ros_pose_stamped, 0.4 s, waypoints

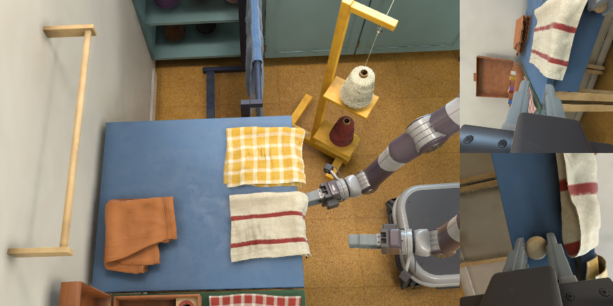R 675 0 722, 97 23 -2, 2 0 100, 30. L 558 167 870, 96 -14 -23, -24 0 -97, 22. Base. Camera 847 489 2246, 2 -40 -91, -100 5 -5
right_pose: {position: {x: 0.6752, y: 0.0003, z: 0.7221}, orientation: {x: 0.443, y: 0.560, z: 0.549, w: 0.433}}
right_gripper: {position: 0.0296}
left_pose: {position: {x: 0.5580, y: 0.1674, z: 0.8700}, orientation: {x: -0.524, y: 0.585, z: -0.474, w: 0.398}}
left_gripper: {position: 0.0220}
base: {forward: 0.0000, left: 0.0000, turn_left: 0.000}

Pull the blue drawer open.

right_pose: {position: {x: 0.5515, y: 0.0017, z: 0.7201}, orientation: {x: 0.445, y: 0.562, z: 0.548, w: 0.430}}
right_gripper: {position: 0.0237}
left_pose: {position: {x: 0.5566, y: 0.1678, z: 0.8708}, orientation: {x: -0.524, y: 0.585, z: -0.475, w: 0.399}}
base: {forward: -0.0003, left: 0.0001, turn_left: 0.000}
